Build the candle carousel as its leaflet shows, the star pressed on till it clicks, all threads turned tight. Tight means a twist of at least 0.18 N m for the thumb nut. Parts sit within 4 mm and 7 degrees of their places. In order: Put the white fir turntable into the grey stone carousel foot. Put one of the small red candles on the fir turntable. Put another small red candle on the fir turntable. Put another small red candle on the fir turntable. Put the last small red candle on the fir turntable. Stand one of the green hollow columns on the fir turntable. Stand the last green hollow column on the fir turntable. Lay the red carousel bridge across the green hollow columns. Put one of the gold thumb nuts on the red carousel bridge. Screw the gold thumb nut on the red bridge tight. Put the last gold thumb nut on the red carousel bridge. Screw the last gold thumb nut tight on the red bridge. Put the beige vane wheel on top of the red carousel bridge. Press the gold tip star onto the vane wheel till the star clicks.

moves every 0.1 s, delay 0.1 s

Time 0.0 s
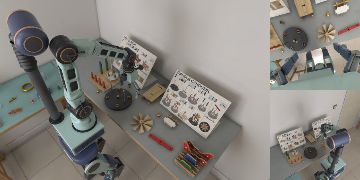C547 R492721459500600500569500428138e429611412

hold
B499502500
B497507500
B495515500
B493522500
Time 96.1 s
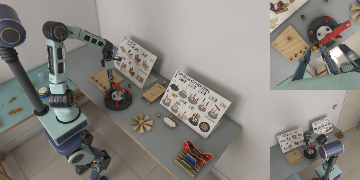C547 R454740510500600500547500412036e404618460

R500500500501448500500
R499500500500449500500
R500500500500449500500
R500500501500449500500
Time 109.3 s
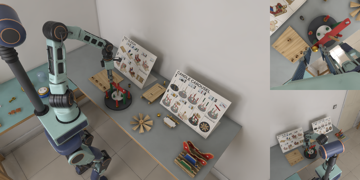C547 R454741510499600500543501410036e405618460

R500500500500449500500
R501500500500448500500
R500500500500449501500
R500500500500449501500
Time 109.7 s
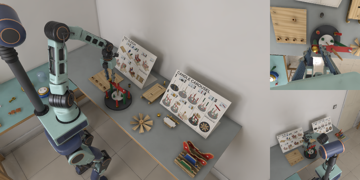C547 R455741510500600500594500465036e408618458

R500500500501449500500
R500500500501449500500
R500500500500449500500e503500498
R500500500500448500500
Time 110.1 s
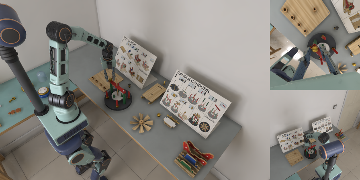C547 R454741510499600501592500540036e411617456

R499500500500449500500
R500500500500448500500
R500500500500452500484
R500500500500472500500
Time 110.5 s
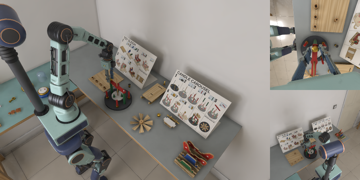C547 R454741510500600500536500593036e413617455

hold
hold
R500500500501505500500
R500500500501524500500
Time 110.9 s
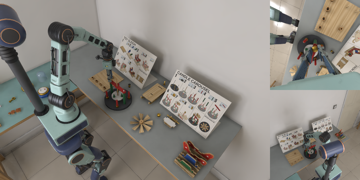C547 R454741510500600500512500599024e413617454

R500500500500545500494
R500500501499554500500
R500500501499555500500e492501507
R500500500500556500500
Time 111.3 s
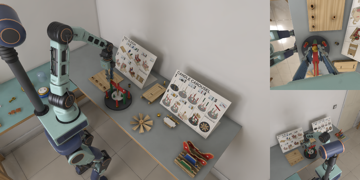C547 R454741510500600500562500578024e412617455

R500500500500556500500
R500500500500554500500
R500500500500556500500
R500500501500556500500
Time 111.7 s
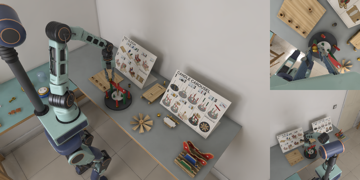C547 R454741510500600500600500507024e409618457

R500500501500555500500e491502508
R500500501500555500500
R500500500500555500500
R500500500500555500500
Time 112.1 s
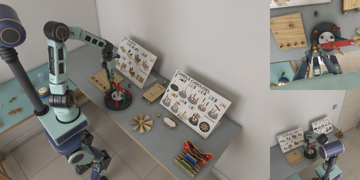C547 R454741510499600500571501430024e406618460

R500500500500556500500
R500500500499555500500
R500500501499554500500e488504511
R500499500500555500500
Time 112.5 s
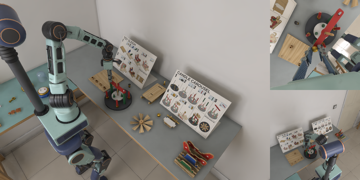C547 R454741510499600501496501400024e402619462

R500499500500555500500
R500499500500556500500e485507512
R500499500499555500500
R500499501499555500500
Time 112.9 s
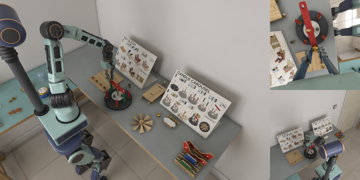C547 R454741510499600501423500436024e396621467

R500499501499554500500
R500499500500555500500
R500499500500556499500
R500499500499555499500
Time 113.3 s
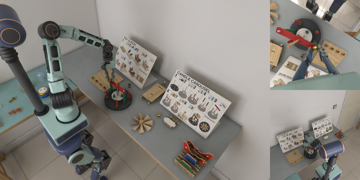C547 R454741510499600501401499515024e390625473

R500499501499552500500
R500499501500532500500
hold
hold
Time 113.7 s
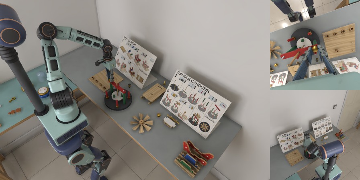C547 R454741510499600501433499574024e383631479

hold
R500499501500500500512
hold
hold
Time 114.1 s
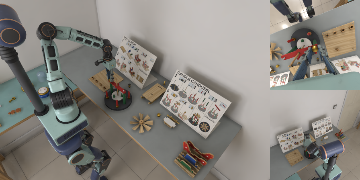C547 R454741510499600501434499575029e383631479

R500500499
R500500499500488500500
R500501499500467500500
R500501499500453500500e513488487
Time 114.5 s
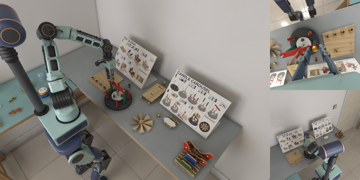C547 R454741510499600501424499565036e384630478

R500500500500449500500
R500500500500449500500
R500500500500448500500
R500500500501449500500
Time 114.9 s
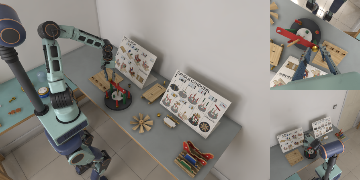C547 R454741510499600500400499495036e390625473

R500500500501448500500
R500499500500448500500
R500499500500449500500
R500500500500449500500e510496492
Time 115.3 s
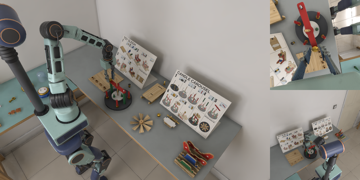C547 R454741510500600500433500426036e397621466

R500500500500448500500
R500500500500449500500
R500500500500449500500
R500501500500449501500
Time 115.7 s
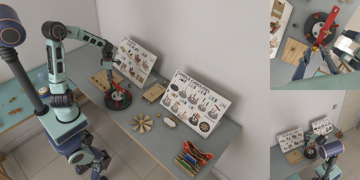C547 R454741510500600500505500400036e402619462

R500500500500450501500
R500500500500448500500
R500500499501448500500e505499495
R500500500500449500500
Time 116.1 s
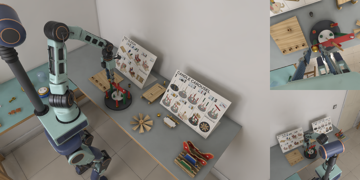C547 R454741510500600500574500433036e406618459

R500500501500450500500
R500500500500448500500
R500500499500448500500
R500500500500449500500
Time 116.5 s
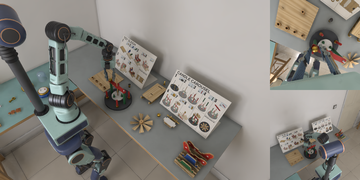C547 R454741510500600500600500504036e409618457

R500500501500449501500
R500500500500449501500
R500500500501449500500
R500500500501449500500
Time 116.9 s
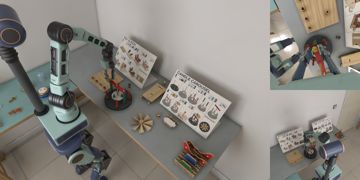C547 R454741510499600500569500573036e412617456

R500500500500449500500
R500500500500460500484e501500499
R500500500500482500500
R499500500500496500500
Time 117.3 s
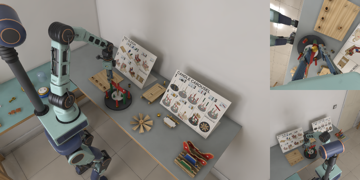C547 R455741510499600500512500599031e414617454

R500500500500502500500
R500500500500514500500
R500500500500535500500
R500500500500550500493
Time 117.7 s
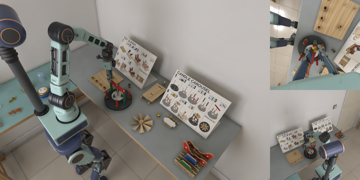C547 R454741510499600500526500596024e413617454

R500500500500555500504
R500500500500555500500
R500500500499555500500
R500500500499555500500
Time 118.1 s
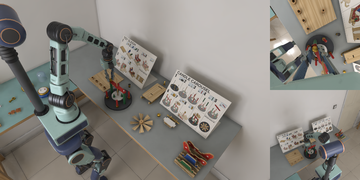C547 R454741510499600501589500547024e411617455

R500500500500555500500e491501507
R500500500500556500500
R500500500499555500500
R500500500499556500500
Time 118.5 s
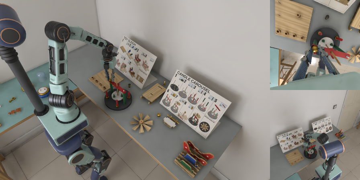C547 R454741510499600501594501465024e408618458

R500500500500555500500
R500500500500555499500
R500499500500555500500
R500499500500555500500e489503509
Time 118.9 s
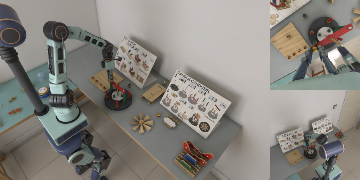C547 R454741510500600501537501407024e405618460

R500499500499555500500
R500499500499556500500
R500499500500554500500
R500499501500554499500
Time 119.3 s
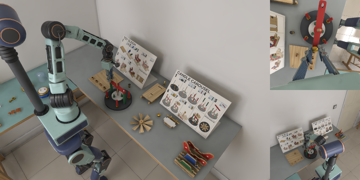C547 R455741510499600501455500411024e400620464

R500499501499554499500
R500499501500554500500e484508513
R500499501500555500500
R500499501500556500500
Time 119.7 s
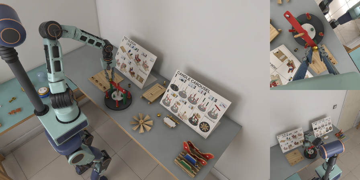C547 R454741510499600501404499472024e394622469

R500499500500556500500
R500499500500555500500
R500499501499556500500
R500499501499543500500
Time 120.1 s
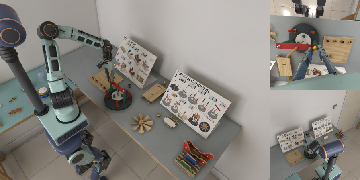C547 R454742510499600501415499553024e387627475

R500499501500520499500
hold
hold
R500499501500499500512
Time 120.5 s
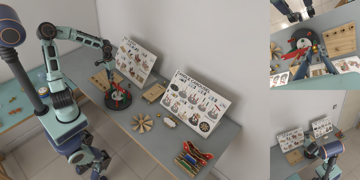C547 R454742510500600501434499575024e383631479

hold
hold
R500500499
R500500499500496500500
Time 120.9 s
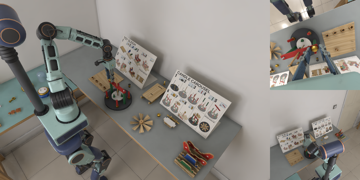C547 R454741510499600501433499575036e383631479

R500500499500478500500
R500501499500459500500
R500500500500451500500e514489487
R500500500500449500500
